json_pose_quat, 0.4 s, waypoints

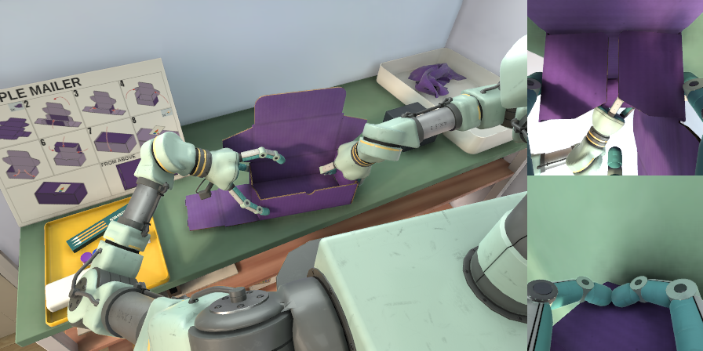R 503 -123 18, 51 2 -86, -74 53 -42, 7, tips 0 -12 128, 7 1 127, -15 6 131. L 470 86 85, -1 -87 -50, 87 23 -43, 127, tips 0 76 147, 68 -41 145, -52 -30 147. Base. Camera -54 230 665, 67 -18 -73, -26 -97 0
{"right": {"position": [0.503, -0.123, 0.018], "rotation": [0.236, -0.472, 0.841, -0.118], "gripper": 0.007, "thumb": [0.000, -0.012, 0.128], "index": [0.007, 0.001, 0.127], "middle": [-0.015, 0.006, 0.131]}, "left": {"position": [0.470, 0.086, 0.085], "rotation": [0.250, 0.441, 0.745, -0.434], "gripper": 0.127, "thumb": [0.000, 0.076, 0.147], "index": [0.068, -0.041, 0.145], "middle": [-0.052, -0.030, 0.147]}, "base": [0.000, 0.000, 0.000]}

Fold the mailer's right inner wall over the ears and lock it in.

{"right": {"position": [0.505, -0.124, 0.000], "rotation": [0.244, -0.481, 0.835, -0.112], "gripper": 0.000, "thumb": [0.000, -0.009, 0.128], "index": [0.007, 0.004, 0.127], "middle": [-0.006, 0.003, 0.125]}, "left": {"position": [0.471, 0.087, 0.083], "rotation": [0.243, 0.439, 0.747, -0.436], "gripper": 0.113, "thumb": [0.000, 0.073, 0.147], "index": [0.063, -0.035, 0.147]}}
